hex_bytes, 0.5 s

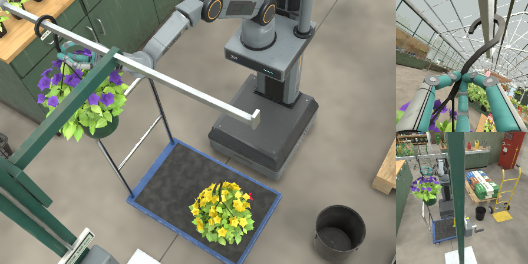R -535 973 925, -89 -44 -10, -11 0 99, 2, tips 0 -11 146, 5 6 143, -6 7 144. Camera 2433, -10 84 53, 99 12 0

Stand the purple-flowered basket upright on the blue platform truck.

9277FA896800800800C7A80080080080C7FD8037F27FC802
